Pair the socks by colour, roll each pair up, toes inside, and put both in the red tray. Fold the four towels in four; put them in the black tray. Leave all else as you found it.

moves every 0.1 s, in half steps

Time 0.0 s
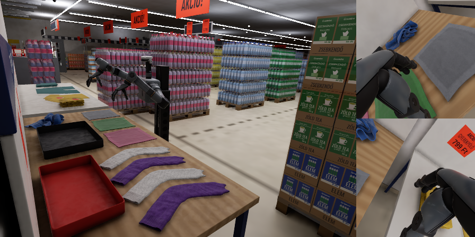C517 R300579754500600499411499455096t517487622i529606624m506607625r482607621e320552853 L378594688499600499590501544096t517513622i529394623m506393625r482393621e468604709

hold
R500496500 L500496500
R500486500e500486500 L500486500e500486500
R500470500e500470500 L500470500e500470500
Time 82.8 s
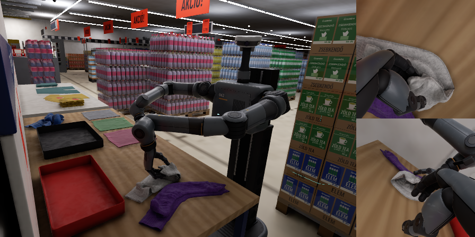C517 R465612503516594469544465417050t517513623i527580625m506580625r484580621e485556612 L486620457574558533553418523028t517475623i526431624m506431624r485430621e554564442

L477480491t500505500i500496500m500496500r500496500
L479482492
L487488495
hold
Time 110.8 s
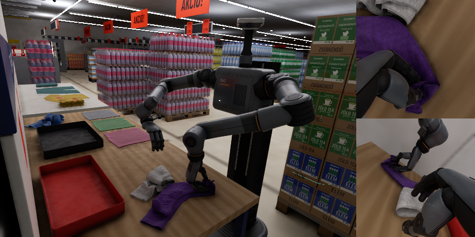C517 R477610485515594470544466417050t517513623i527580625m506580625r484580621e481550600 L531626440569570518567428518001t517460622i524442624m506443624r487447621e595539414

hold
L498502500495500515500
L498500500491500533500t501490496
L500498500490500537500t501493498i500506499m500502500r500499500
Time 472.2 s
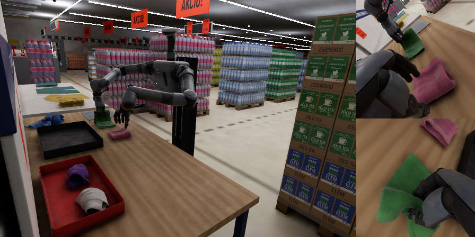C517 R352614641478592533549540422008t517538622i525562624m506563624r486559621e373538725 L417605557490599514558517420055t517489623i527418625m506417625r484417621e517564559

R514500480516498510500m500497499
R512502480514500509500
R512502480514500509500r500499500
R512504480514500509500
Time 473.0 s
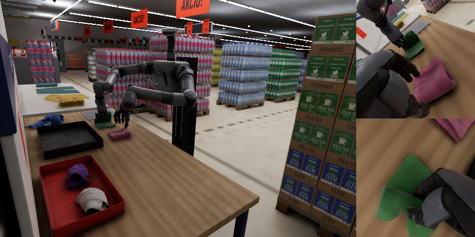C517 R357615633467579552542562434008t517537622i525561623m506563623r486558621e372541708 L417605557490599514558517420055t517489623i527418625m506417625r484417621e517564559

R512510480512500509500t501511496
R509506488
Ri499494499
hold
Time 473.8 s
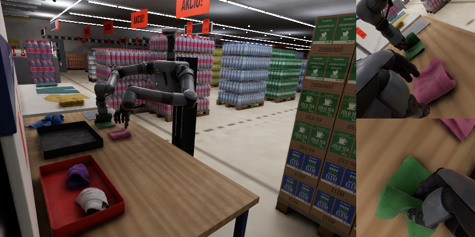C517 R359617630464574556540567437008t517537622i525561624m506563623r486558621e372542702 L417605557490599514558517420055t517489623i527418625m506417625r484417621e517564559

hold
R503502496504500501500
R508506489507500504500
R511510484509500506500
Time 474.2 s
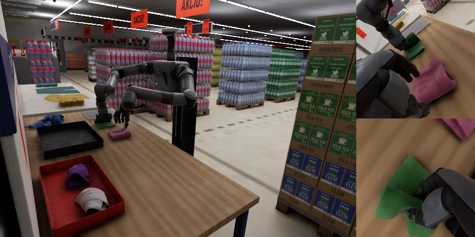C517 R360617629463572558539569439008t517537622i525561624m506563623r486558621e373542700 L417605558490599514558517420055t517489623i527418625m506417625r484417621e517564559

R514510482509500506500
R511510484507498506500
R509512486505498505500e506498471
R509512488505500503500e507500475
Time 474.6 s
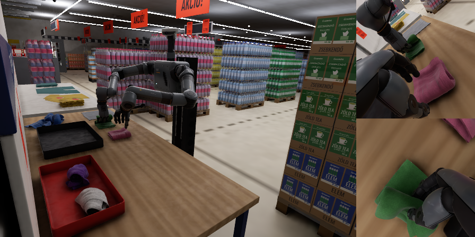C517 R362620626460567562536574443008t517537622i525561624m506562623r486558621e374543693 L417605557490599514558517420055t517489623i527418625m506417625r484417621e517564559

R510514490504500503500
R508516489504500503500
R508516491
R506514493502500502500
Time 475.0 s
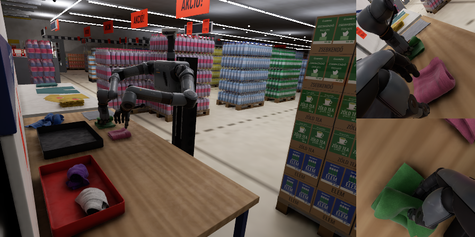C517 R364623624459565564535576445008t517537622i525561624m506562623r486558621e376545689 L417605557490599514558517420055t517489623i527418625m506417625r484417621e517564559

R503510496
R502506498502500500500
hold
R500498500t501510497i500495499m500497500
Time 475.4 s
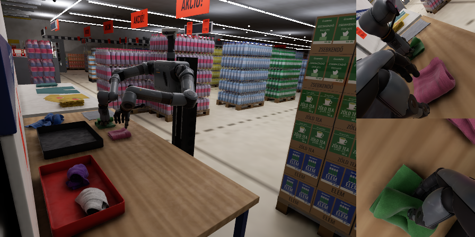C517 R365624623459564565534577446008t517537622i525561624m506562623r486558621e376546688 L417605557490599514558517420055t517489623i527418625m506417625r484417621e517564559

R500496502t501508497i500496499m500498500
R500494502t501507498i500497499
R497494504t500501499i500499500m500500501r500503500
R497494504t500493501i500505501m500504501r499508500
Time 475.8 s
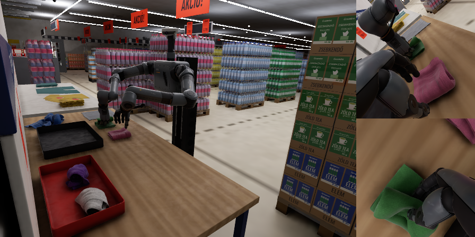C517 R364623623459564565534577446009t517536623i525561624m506562624r486559621e376545688 L417605557490599514558517420055t517489623i527418625m506417625r484417621e517564559

R499494504t500490501i501507501m500506501r499509500
R500494502t500491501m500505500
R500494502t500491500i501507500m500506500r499506500
R498496502t500496500i500503500m500502500r500503500
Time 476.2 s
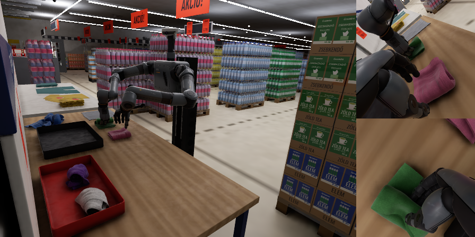C517 R364622624459564565534577446026t517526624i525568625m506568625r486568621e376545689 L417605557490599514558517420055t517489623i527418625m506417625r484417621e517564559

R497496504t500494500i500505500m500505500r499506500
R497496504498500500500t500497500m500503500r500503500
R500494502t500494500i501505500m500506500r499506500
R500496502498500498500t500497500i500503500m500503500r500503500
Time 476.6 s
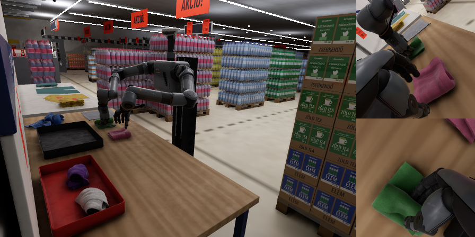C517 R364621625459565564535576445036t517521624i526573625m506573625r485573621e375544690 L417605557490599514558517420055t517489623i527418625m506417625r484417621e517564559

R500496502498500498500t500494500i500505500m500505500r500505500
R500496502498500500500t500496500
R500496502496500499500t500494500i501505500m500505500r500505499
R500496502496500497500t500497500
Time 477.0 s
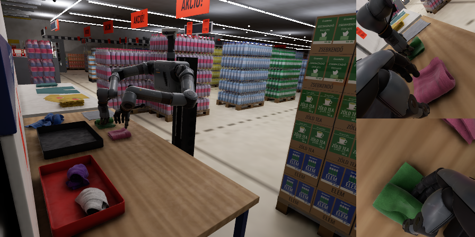C517 R363620625459566563535575444047t517515624i526578625m506578625r485578621e375544692 L417605557490599514558517420055t517489623i527418625m506417625r484417621e517564559

R498496502496500497500t500495500i500505500m500505500r500505500
R500496502496500497500
R500496502496500497500t500494500i500505500m500505500r500505500
R500496502t500496500
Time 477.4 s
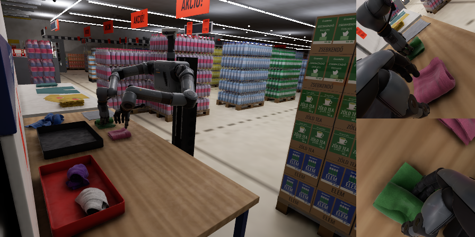C517 R363620625461569561537573442057t517510624i527583625m506584625r484583621e374544693 L417605557490599514558517420055t517489623i527418625m506417625r484417621e517564559

hold
hold
hold
hold
R499500506489500494500t500499500i500501500m500501500r500501500
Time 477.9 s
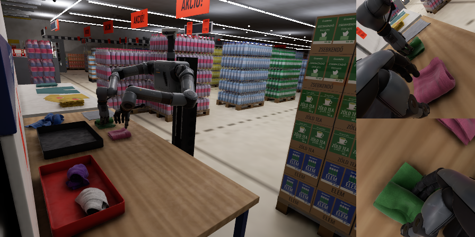C517 R363619625461570560538572441061t517508624i527585625m506586625r484586621e374543694 L417605557490599514558517420055t517489623i527418625m506417625r484417621e517564559

R498500512478500487500
R497500516477500485500i500501500m500501500
R499500514477500485500t500499500i500501500m500501500r500501500
R500502512477500485500i500501500m500501500
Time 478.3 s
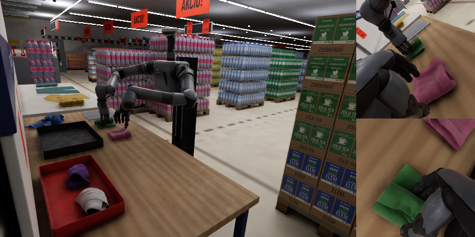C517 R363620628470583546545555430063t516507624i527587625m506587625r484587621e372544705 L417605557490599514558517420055t517489623i527418625m506417625r484417621e517564559

R500502510479500485500t500498500i500502500m500502500r500502500
R500504510479502485500
R498504510478502487500t500499500i500501500m500501500r500501500
R498504510478500487500
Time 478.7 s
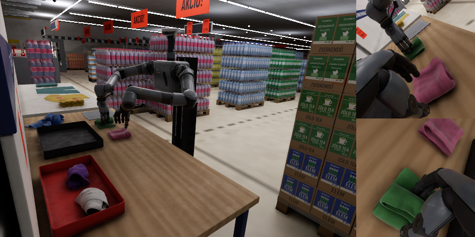C517 R363621629479593532549538422066t516505624i527588625m506588625r484588621e373545715 L417605557490598514558517420055t517489623i527418625m506417625r484417621e517564559

R500506510479500485500t500501500i500499500m500499500r500499500e503500535
R500510510479500485500t501504500r501495500
R500510508479500485500t500501500m500498500r500498500
R500510508479500485500t500503500i500499500r500495500
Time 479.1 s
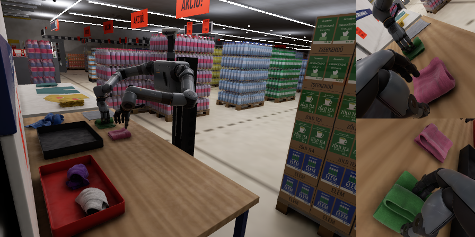C517 R364623630490598516553519417063t517507624i527587625m506587625r484585621e374546723 L417605557490598514558517420055t517489623i527418625m506417625r484417621e517564559

R498510508480500488500t500507500i500496500m500497500r500496500
R499508506486500491500t501500500i500499500m500499500r500501500
R500506502489500494500t500498500
R502502498493500496500i500501500
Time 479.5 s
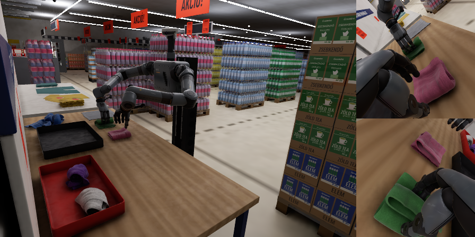C517 R364625631496600505554506416061t517509624i527586625m506586625r484585621e375548728 L417605557490599514558517420055t517489623i527418625m506417625r484417621e517564559

R505500495496500497500
R509498488498500498500
R511498484
R512496482
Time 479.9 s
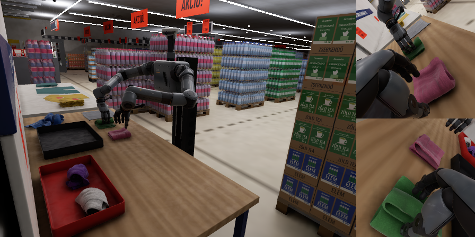C517 R366624628497600504554505416062t517507624i527586625m506586625r484586621e375549727 L417605557490599514558517420055t517489623i527418625m506417625r484417621e517564559

R512496480498500500500
R512496480500500500500
R512494480502500500500
R513494478504500503500
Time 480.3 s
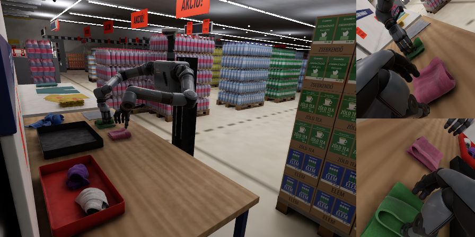C517 R368623624497600504554505416062t517507624i527586625m506586625r484586621e375550724 L417605557490599514558517420055t517489623i527418625m506417625r484417621e517564559

R511492476505500503500
R512492474505500503500
R512494474
R511496478
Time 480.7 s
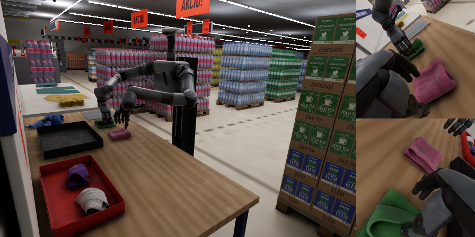C517 R371622618495600507554509416062t517507624i527586625m506586625r484586621e374550719 L417605557490599514558517420055t517489623i527418625m506417625r484417621e517564559

R510498480
R510500480498500500500
R513498478495500497500e499500485
R510498480493500496500
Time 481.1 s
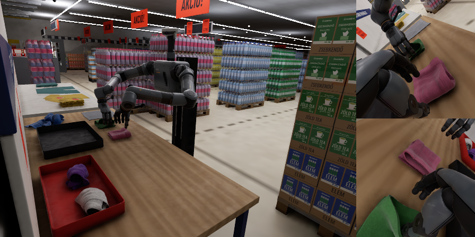C517 R373622613497600505554506416062t517507624i527586625m506586625r484586621e374551715 L417605557490599514558517420055t517489623i527418625m506417625r484417621e517564559

R510498480493500496500
R510500480493500494500
R510498482491500494500
hold
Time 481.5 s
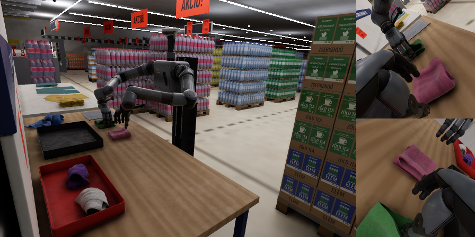C517 R375622609500600499554499416062t517507624i527586625m506586625r484586621e375552714 L417605557490599514558517420055t517489623i527418625m506417625r484417621e517564559

R501500496
R500500500
hold
hold
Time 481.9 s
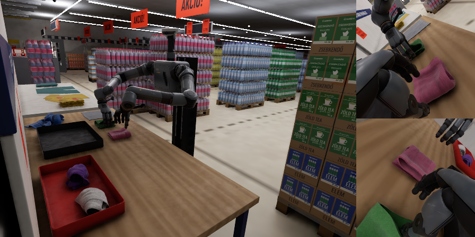C517 R375622609500600499554499416062t517507624i527586625m506586625r484586621e375553714 L417605557490599514558517420055t517489623i527418625m506417625r484417621e517564559

R509500486496500497500
R518500473495500497500
R521498470495500497500
R518496473495500497500
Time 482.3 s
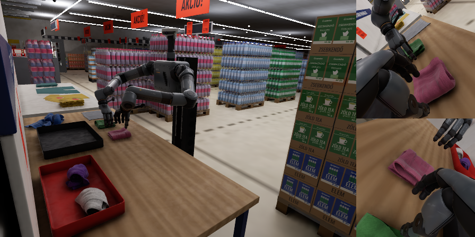C517 R379621604503600496554495416062t517507624i527586625m506586625r484586621e375554711 L417605557490599514558517420055t517489623i527418625m506417625r484417621e517564559

R515496479
R510496484496500497500
R507490487496500497500
R504484493496500499500
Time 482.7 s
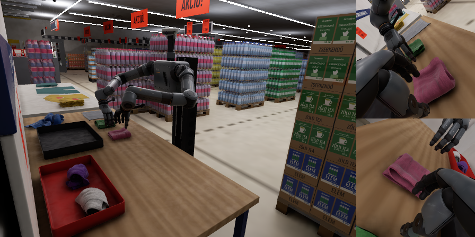C517 R381620600505600493554492416062t517507624i527586625m506586625r484586621e376555708 L417605557490599514558517420055t517489623i527418625m506417625r484417621e517564559

R501478494496500499500
R501474496
R501474496
R500474498
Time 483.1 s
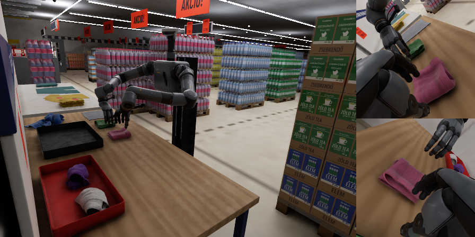C517 R381614599505600492554490416062t517507624i527586625m506586625r484586621e375554709 L417605557490599514558517420055t517489623i527418625m506417625r484417621e517564559

R494476507
R486478518
R475480532e494480527
R468480545
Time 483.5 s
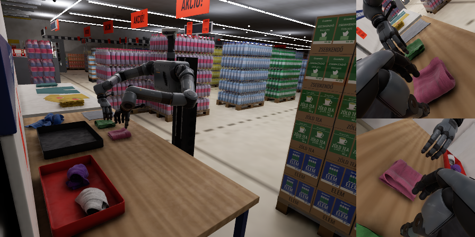C517 R377609604505600492554491416062t517507624i527586625m506586625r484586621e374551713 L417605557490598514558517420055t517489623i527418625m506417625r484417621e517564559

R461480551t500501500i500499500
R460484553502500500500i500501500r500499500
R461488551t500505500i500498500m500499500
R464494548t500501500i500499500
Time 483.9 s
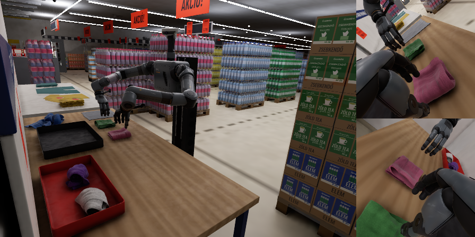C517 R369606616504600492554491416059t517510624i527585625m506585625r484585621e374548722 L417605557490598514558517420055t517489623i527418625m506417625r484417621e517564559

R469498543
R474502537
R476506536500500498500
R479510534498500498500t500499500e504494521
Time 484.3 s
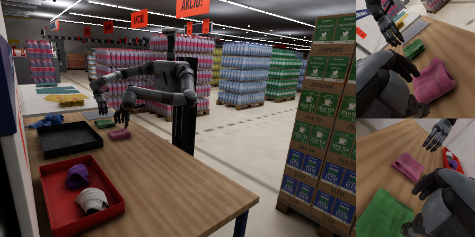C517 R363607624505600492554490416059t517509624i527585625m506585625r484585621e375547728 L417605557490599514558517420055t517489623i527418625m506417625r484417621e517564559

R479514532496500497500
R479518532496500497500
R481522533496500497500
R484522527496500497500
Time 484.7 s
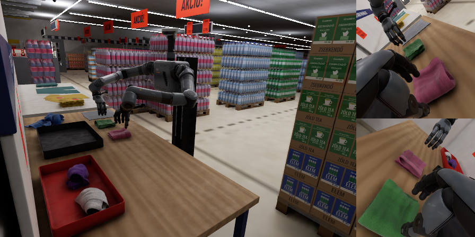C517 R359611631507599489553487417060t517509624i527585625m506585625r484585621e376547732 L417605557490599514558517420055t517489623i527418625m506417625r484417621e517564559

R490514516
hold
hold
hold
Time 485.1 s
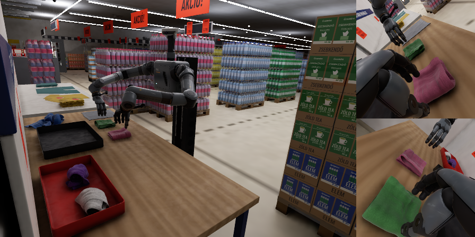C517 R358612632508599489553486417060t517509624i527585625m506585625r484585621e377548733 L417605557490599514558517420055t517489623i527418625m506417625r484417621e517564559

hold
L496510509m500501500r500501500
L490522518t500499500m500501500
L487528522i500501500
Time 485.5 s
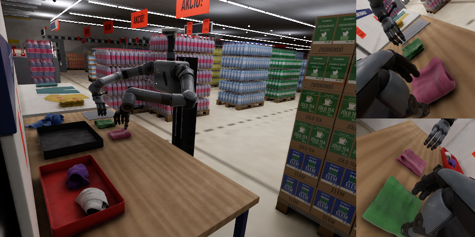C517 R358612632508599489553486417060t517509624i527585625m506585625r484585621e377548733 L416608560490598514558517420054t517489623i527418625m506418625r484418621e516565559

L488526520r500501500
L490526520t500495500i500503500m500501500r500501500
L492526517t500498500i500502500m500502500r500502500
L493524515t500495500i500503500
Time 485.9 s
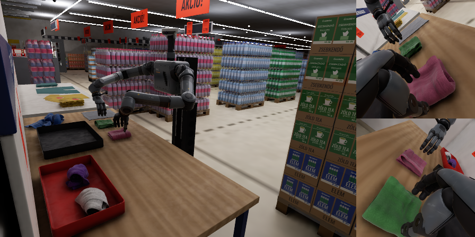C517 R358612632508599489553486417060t517509624i527585625m506585625r484585621e377548733 L414614564490599514558517420049t517486624i527420625m506419625r484419621e515568561

L493524513t500499500i500501500m500502500r500502500
L496524507t500501500
L499524504t500501500
L499524504
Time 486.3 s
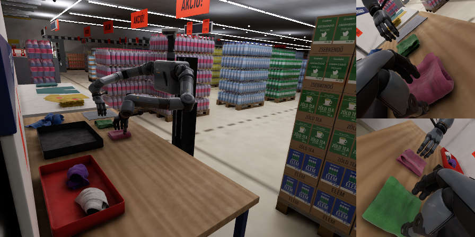C517 R358612632508599489553486417060t517509624i527585625m506585625r484585621e377548733 L413619565490598514558517420048t517485624i526421625m506421625r485421621e514570562

L500524502
L500524500
L502522500
L502522500
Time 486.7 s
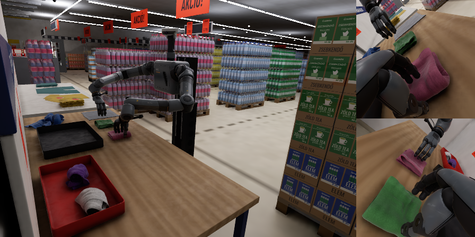C517 R358612632508599489553486417060t517509624i527585625m506585625r484585621e377548733 L413624566490598514558517420048t517485624i526421625m506421625r485421621e513572563

L500522500
L500522500
L500520500
L500512500
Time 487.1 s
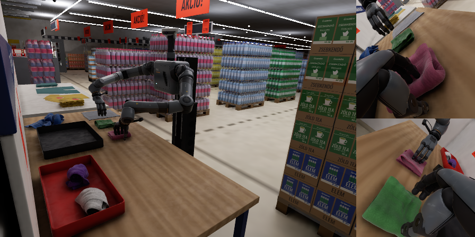C517 R358612632508599489553486417060t517509624i527585625m506585625r484585621e377548733 L413629565490598514558518420048t517485624i526421625m506421625r485421621e512573564

hold
hold
R500500500 L500502502t500499500i500501500r500505500
L497502504t500494500i500503500m500502500r501506500
L497500504t500495500i500505500m500505500r500504500e499494496
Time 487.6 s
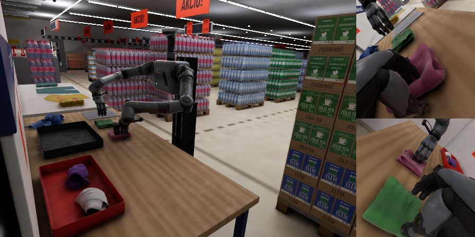C517 R358612632508599489553486417060t517509624i527585625m506585625r484585621e377548733 L412629566489598514558518420045t517484624i526422625m506422624r485424621e512574565

L497500504i500502500m500501500r500504500
L497500504t500499500i500501500m500501500r500502500
L497502504t500496500i500505500m500505500r500505500
L497500505496500497500
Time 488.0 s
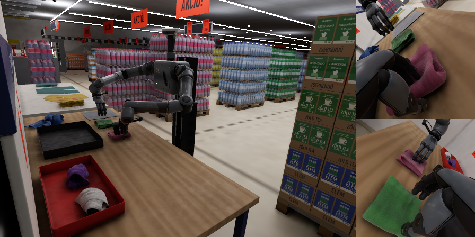C517 R358612632508599489553486417060t517509624i527585625m506585625r484585621e377548733 L412628567490598514558518420038t517480624i526426624m506426624r485428621e512573564

L497498505495500495500t500496500r500505500
L497498504493500494500t500496500i500505500m500504500r500504500
L497498504491500494500t500496500m500504500r500505500
L497498504491500494500t500496500i500505500m500504500
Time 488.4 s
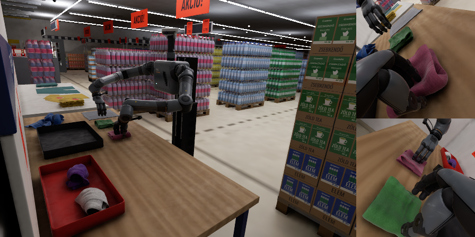C517 R358612632508599489553486417060t517509624i527585625m506585625r484585621e377548733 L411628568493599509558512420028t517475624i526431625m506431624r486433621e511572563

L497500504493500494500t500496500i500505500m500504500r500503500
Lt500496500m500504500
Lt500494499i500503499m500501500r500503500
Lt501488497i499507498m500503499r500504500
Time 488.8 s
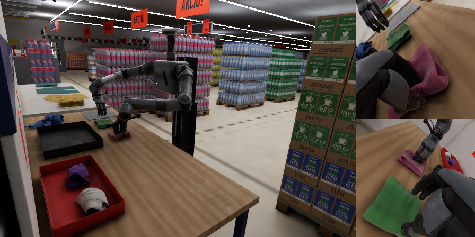C517 R358612632508599489553486417060t517509624i527585625m506585625r484585621e377548733 L411628568495600506559508419020t517471624i525434625m506434624r486436621e510571563

Lt501484495i499510497m500505498r500504500
Lm500505499
Lr500502500
Lr500502500
Lm500503499
hold
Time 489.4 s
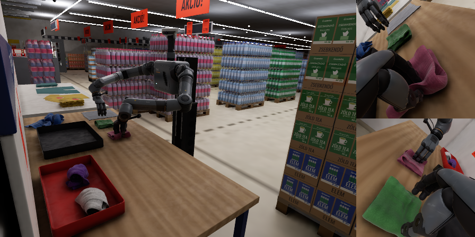C517 R358612632508599489553486417060t517509624i527585625m506585625r484585621e377548733 L411627568495600506559508419009t517463621i525439624m506437624r486441621e510571563

Li499507498
Lm500503499r500501500
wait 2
R499504504t500502500i500499500m500499500r500499500 L500492502502500502500t501492497
R498508508498498500500t500506500i500497500m500498500r500498500 L497484504504500503500
R498510510498496500500t500501500i500499500m500499500 L495480505505500503500m500503499
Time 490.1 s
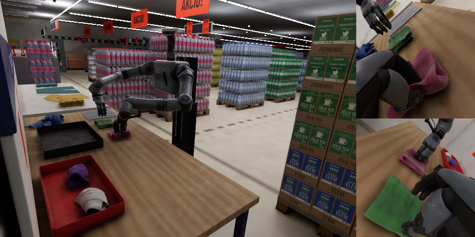C517 R358614633508599488554486417055t517512624i527583625m506584625r484584621e377548734 L410625568494600508559510420008t517463621i525439624m506437624r486441621e511571563

R498512510t500506500i500497500m500497500r500498500 L494478507505500503500t501492498
R496512509500498500500t500499500i500499500m500498500 L497478505505500503500
R498512510t500504500i500498500r500498500 L497476504507500506500r500501500
R499512506498498500500t500499500m500499500 L497474504507500506500m500504499
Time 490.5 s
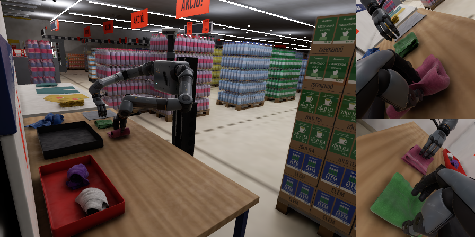C517 R357616635508599488556485418052t517514624i527582625m506582625r484582621e378549734 L409620570491599512558515420007t517462621i525439624m506437624r486442621e511571563

R499512506t500501500i500498500m500498500r500498500 L497476504507500504500t501492497i499507498
R499514504500498500500t500503500i500498500r500498500 L498474502505500503500
R500514502t500500499 L500474500505500505500i499508498r500501500
R500514502t500499500 L500474498507498506500
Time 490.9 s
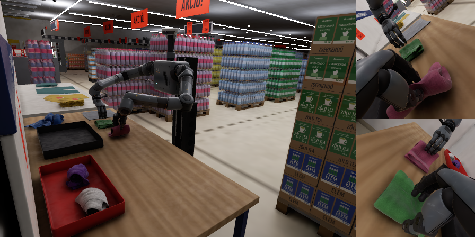C517 R357619636508599488556485419048t517515623i527580625m506580625r484580621e378551734 L409615570488598517558521421007t517462621i525439624m506438624r486442621e512570562

R500514500t500498500 L501472496507494506500
R500516500 L498470498507490506500
R502516500 L496470497507486506500
R502518500 L497470495507482506500t501491498
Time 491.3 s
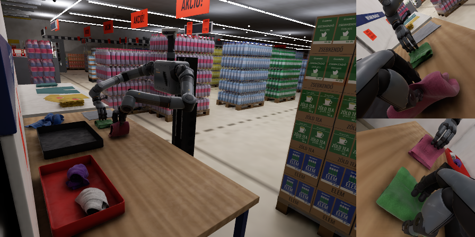C517 R357623636508599487556485419050t517513624i527580625m506580625r484580621e378553733 L408608570482596520563527427007t517462621i525439624m506438624r487443621e515570562

R500518500 L495468493507480506500
R500518502 L495468495507476507500m500504499
R500520500e499504494 L495466495507472507500t502491497i499509497m500505498r500501500
R500520500e497504493 L495468493507472507500e535492501
